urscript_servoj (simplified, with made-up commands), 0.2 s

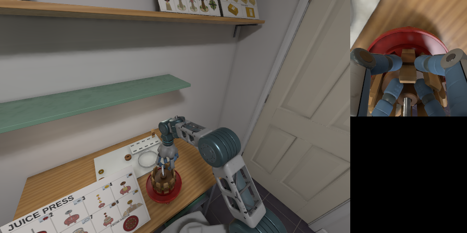R joints 118 -118 36 80 -13 67 -161, 420 -102 140, -7 9 -99, -99 10 8, 32, tips 0 -26 157, 25 0 157, 0 26 157, -25 0 157. Torso joints 589. Base. Camera 14 114 781, 69 -46 -55, -55 -83 0
servoj([2.0550, -2.0656, 0.6293, 1.3941, -0.2324, 1.1763, -2.8161])
rq_move(203)
set_thumb([0.000, -0.026, 0.157])
set_index([0.025, 0.000, 0.157])
set_middle([0.000, 0.026, 0.157])
set_ring([-0.025, 0.000, 0.157])
set_torso([0.589])
set_base([0.000, 0.000, 0.0000])

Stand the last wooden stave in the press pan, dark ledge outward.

servoj([2.0542, -2.0645, 0.6275, 1.3937, -0.2337, 1.1784, -2.8149])
rq_move(201)
set_thumb([0.000, -0.026, 0.158])
set_index([0.027, 0.000, 0.157])
set_middle([0.000, 0.027, 0.157])
set_ring([-0.026, 0.000, 0.157])
set_base([0.000, 0.000, -0.0004])
